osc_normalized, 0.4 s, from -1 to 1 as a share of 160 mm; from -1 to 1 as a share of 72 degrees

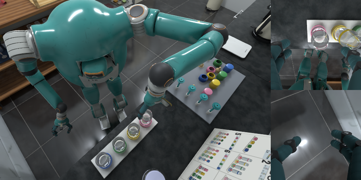R 148 -386 465, 35 -37 -86, -15 -93 34, 61, tips 0 -39 145, 12 39 146, -12 39 146. L 408 142 972, 1 -1 -100, 31 -95 2, 104, tips 0 61 146, 12 -60 147, -12 -59 147. Base. Camera 598 -35 1536, -46 23 -86, 41 91 3

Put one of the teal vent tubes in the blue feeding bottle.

[0.000, 0.000, 0.000, 0.000, 0.000, 0.000, 0.03, 0.000, 0.000, 0.000, 0.000, 0.000, 0.000, 0.000, 0.000, 0.000, -0.110, 0.278, -0.033, 0.000, 0.000, 0.000, -0.19, 0.000, -0.053, 0.002, 0.000, 0.103, -0.030, 0.000, 0.092, -0.024, 0.000, 0.000, 0.000]
